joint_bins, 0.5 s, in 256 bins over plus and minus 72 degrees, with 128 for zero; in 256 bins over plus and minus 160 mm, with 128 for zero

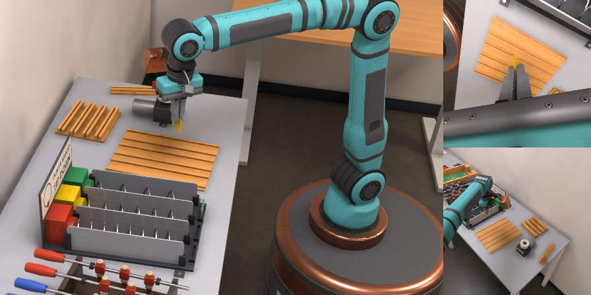R joints -42 5 91 0 84 85, 540 434 995, 0 0 -100, 68 73 0, 3. Base. Camera 51 1907 2013, 20 -79 -58, -95 -30 9

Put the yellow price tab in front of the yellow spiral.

110 133 121 127 130 177 0 128 128 128
